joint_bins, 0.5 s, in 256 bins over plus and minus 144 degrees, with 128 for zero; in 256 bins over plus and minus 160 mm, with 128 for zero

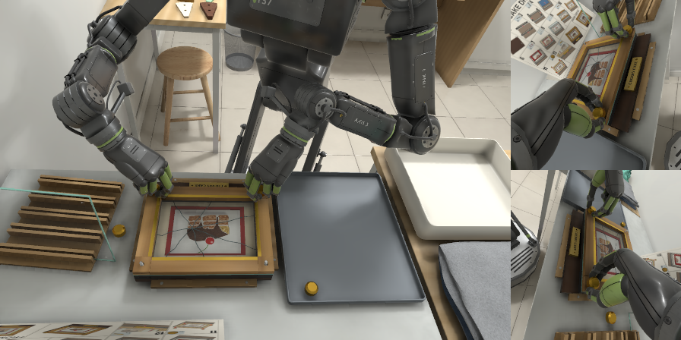R joints 41 30 -41 85 79 -82 -60, 468 -125 856, -1 0 -100, -5 100 0, 16, tips 16 32 124, 23 63 125, 7 64 124, -9 40 60, -21 40 54. L joints 12 28 -41 130 11 -84 33, 366 85 856, 0 -2 -100, -94 34 -1, 17, tips 16 -32 124, 23 -63 125, 6 -64 125, -10 -40 60, -21 -40 55. Torso joints 458. Base. Camera 828 210 1452, -64 -20 -75, -39 92 9

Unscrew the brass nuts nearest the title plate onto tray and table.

122 131 130 138 119 137 149 70 129 114 132 129 137 130 128 136 130 128 128 130 128 128 129 132 135 128 126 145 137 113 70 127 142 131 129 120 130 128 117 131 128 128 130 128 128 129 128 128 128 128
